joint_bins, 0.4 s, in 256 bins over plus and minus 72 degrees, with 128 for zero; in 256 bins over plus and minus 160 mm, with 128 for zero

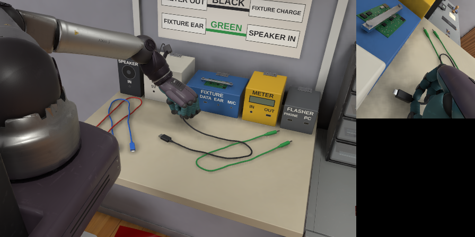R joints -44 95 -70 83 55 51 75, 575 -90 12, 5 -1 -100, -11 -99 1, 0, tips 18 37 106, 19 53 108, 7 44 68, -10 41 61, -22 40 56. Torso joints 815. Base. Camera -256 -306 579, 80 23 -55, 28 -96 1

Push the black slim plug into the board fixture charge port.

130 128 127 123 125 139 140 0 128 131 126 129 125 126 128 128 127 128 128 127 128 128 127 128 128 128 128
